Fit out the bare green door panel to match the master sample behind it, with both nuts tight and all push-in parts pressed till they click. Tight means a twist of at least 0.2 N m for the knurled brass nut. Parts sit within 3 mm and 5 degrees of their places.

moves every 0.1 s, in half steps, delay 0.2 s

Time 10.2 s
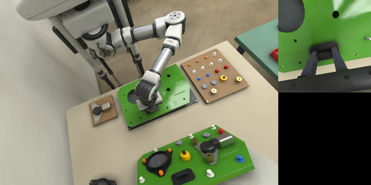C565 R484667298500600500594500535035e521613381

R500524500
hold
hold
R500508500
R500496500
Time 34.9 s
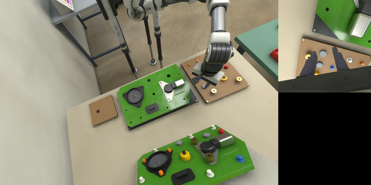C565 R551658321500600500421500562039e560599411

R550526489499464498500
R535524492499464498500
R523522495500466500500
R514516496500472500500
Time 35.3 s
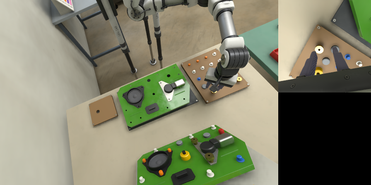C565 R564664319500600500408500538039e560602409

R509510499500480500500
R503506501
hold
hold
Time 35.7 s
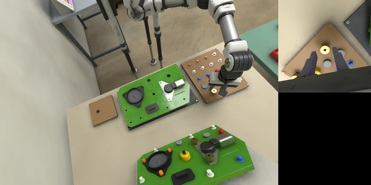C565 R567668318500600500401500517039e560604408

hold
R498516501
R498532501
R498532501
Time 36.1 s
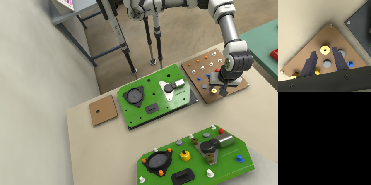C565 R567668318500600500401500517039e560604408

R498522501500500500461
R500512500
R500506500
hold
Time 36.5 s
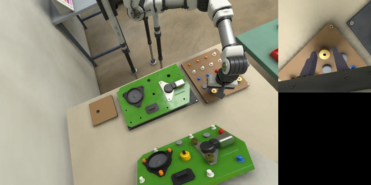C565 R567674318500600500401500517039e561606408

hold
hold
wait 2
R497482499
R490464499500498500500
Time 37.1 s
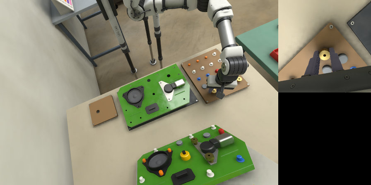C565 R567675318500600500401500517025e561607408

R469450496500486500500
R444446491500474500500
R423450488502470499500
R410458486500468500500
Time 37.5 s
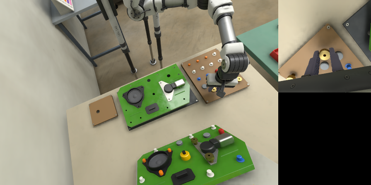C565 R564668318500600500401500512025e560603408

R402466485500468500500
R400472486501470502500
R400478486501470502500
R402480485501468502500
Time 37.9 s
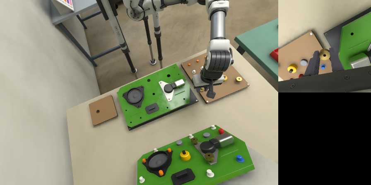C565 R542658314501600500401501486025e556594403

R401486483500468500500
R405492485500468500500
R419502488500468500500
R437508491500470500500
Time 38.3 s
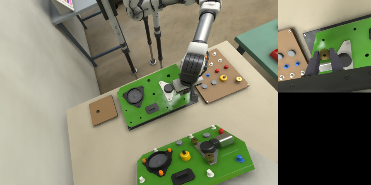C565 R521654311501600500407501463025e551589395

R460512493501474502500e491506479
R478512495499480503500
R492508498498490501500
hold
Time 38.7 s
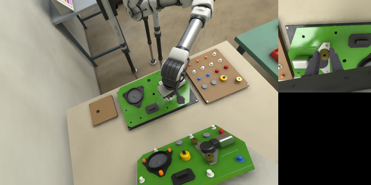C565 R509656309501600500416501446025e548589390

hold
R500500500
R500502500
R499516503
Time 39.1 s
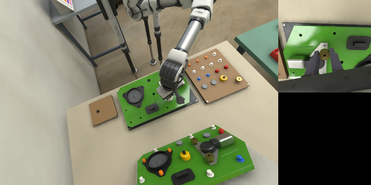C565 R508657309500600500418500442025e549589390

R499528503
R498530501
R498526501
R500520500
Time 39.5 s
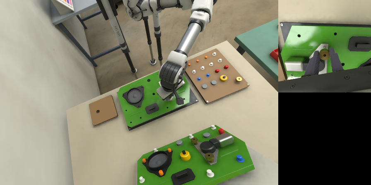C565 R508661309500600500418500442025e549591390

R502514499
R502514499
hold
hold
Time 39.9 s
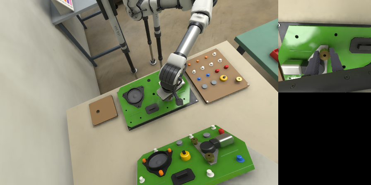C565 R508663310500600499418500442025e549592389

R500510500
R500502500
R500492500
R500494500
R500498500
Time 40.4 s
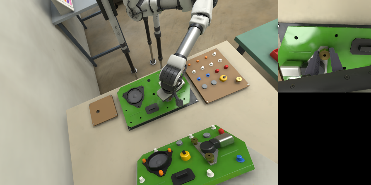C565 R508665309500600500418500442025e549593389

R500502500
R500510500
R500510500
R500512500
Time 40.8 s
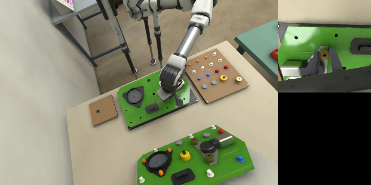C565 R508665309500600499418500442024e549593389

hold
R500508500
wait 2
R502506499
R500506500
R498506501
hold
R501506502500500500500
hold
R503506501
R504506500
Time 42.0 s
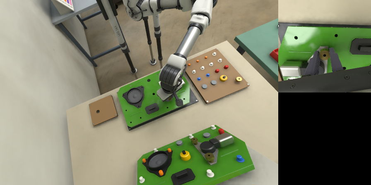C565 R508665309500600499418500442024e549593389

R502506499
R501506497
hold
R499506498
R497506499
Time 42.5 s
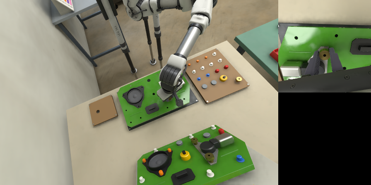C565 R508665309500600500418500442024e549593389

hold
R497506499
R497506502
R496506505
R498506504
R499506503
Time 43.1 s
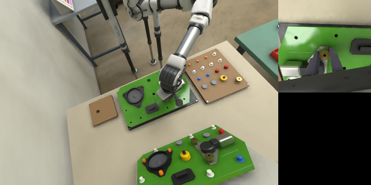C565 R508665309501600499418500442024e549593389

R499506506
R502506506
hold
R503506505
R505506504
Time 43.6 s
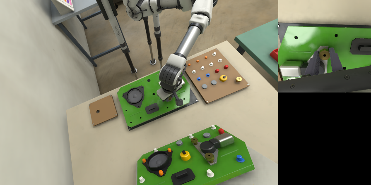C565 R508665309500600498418499442024e549593390

hold
R506506501
R507506500
hold
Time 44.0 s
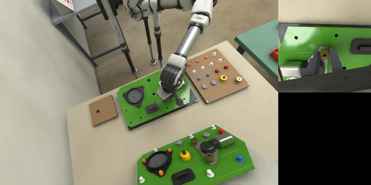C565 R508665309500600499418499442024e550593390

R506506498
R507506496
R506506494
hold
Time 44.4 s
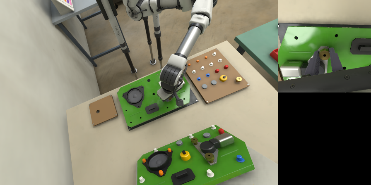C565 R508665309500600499418499443024e549593389

R504506495
R502506496
R500506500
R499506503
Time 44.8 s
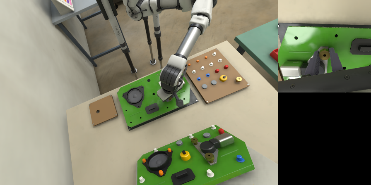C565 R508665309500600500418500442024e549593389

hold
R498506504
hold
R499506503
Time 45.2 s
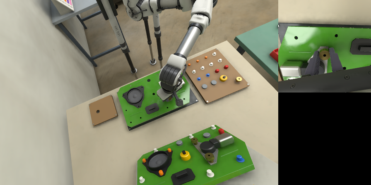C565 R508665309500600499418500442024e549593389

hold
R498506501
R495506503
hold
R494506506
R493506507
R491506508
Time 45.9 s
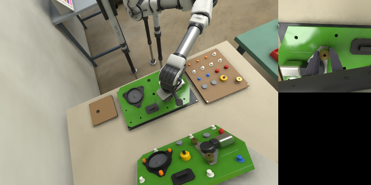C565 R508665309501600499418500442024e549592389

R500500500500500500500
hold
hold
hold
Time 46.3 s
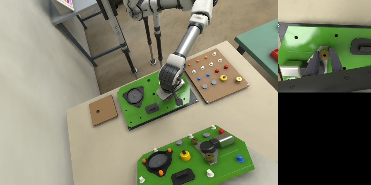C565 R508665309501600498419500442024e549592389

hold
R498500501504500502500
hold
hold
R500500500501500502500
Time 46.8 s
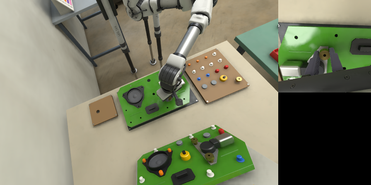C565 R508665309500600500419500442024e549593389

hold
hold
R500500500500546500500
R500500500500592500500
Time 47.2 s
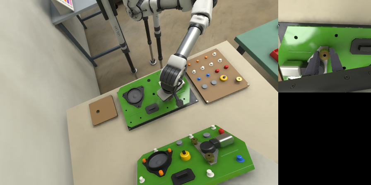C565 R508665309500600500418500442024e549593389

R500500500498606501500
R498500501498606501500
R500500500498608501500
R500498500499610503500
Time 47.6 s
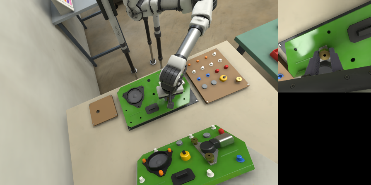C565 R508665309500600500400500492024e550596389

R500498500500608500500
R500498500498608501500
R500498500499608503500
R500498500498608501500
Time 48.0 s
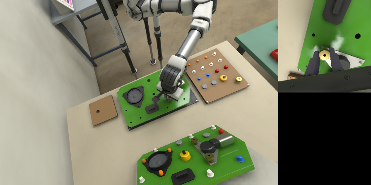C565 R508665309500600500425500567024e551600389

R500498500498608501500
R500498500500608500500
R500498500498608501500
R500498500498608501500
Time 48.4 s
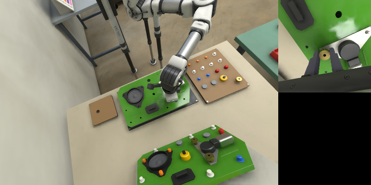C565 R508665309499600501507499600024e552604388

R500498500497608499500
R499498498498608501500
R499498498498608501500
R499498498498610501500
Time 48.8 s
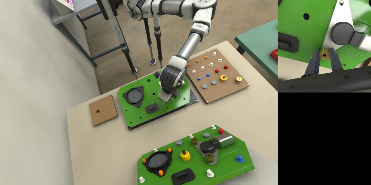C565 R508665310500600501577500563024e552607388

R499498498497610502500
R499498498497600502510
R499498498498562501500
R499498498500524500500
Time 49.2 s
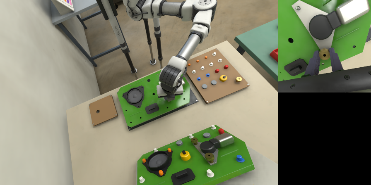C565 R508665310500600501600500497024e552608388

hold
R500502500500492500500
R500502500500454500500
R500500500500414500500
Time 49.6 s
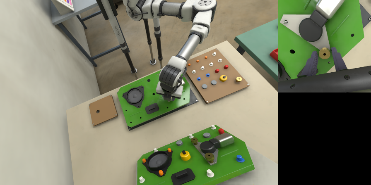C565 R508665309500600501595500470034e552609388

R501500502500394500500
R501500502500390500500
R500500500500392500500
R500500500500392500500
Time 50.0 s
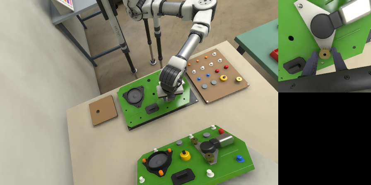C565 R508665309500600500595500532034e552607388

R500500500501390502500
R500500500501390502500
R500500500502392499500
R500500500502392499500e498490501
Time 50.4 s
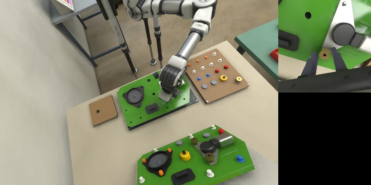C565 R508665309499600500541500591034e552604389

R500500500500392500500
R500500500500392500500
R500500500500392500500
R500500500502392499500
